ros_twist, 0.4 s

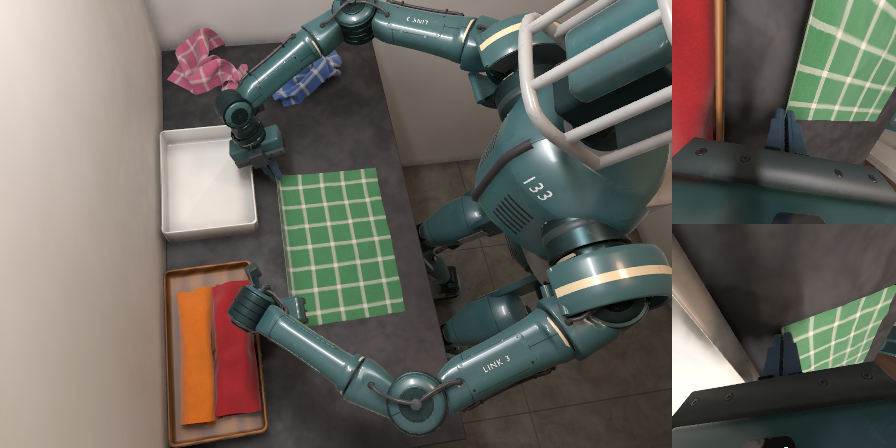R 495 -228 26, -33 23 -92, -94 -5 33, 2. L 497 112 26, -32 -9 -94, -95 1 32, 2. Camera 511 372 1063, -12 -40 -91, -99 15 6

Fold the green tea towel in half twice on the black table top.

right_twist: {linear: {x: 0.000, y: 0.000, z: 0.000}, angular: {x: -0.01, y: -0.01, z: 0.00}}
right_gripper: {position: 0.018}
left_twist: {linear: {x: 0.000, y: 0.001, z: 0.001}, angular: {x: 0.00, y: 0.00, z: 0.00}}
left_gripper: {position: 0.019}
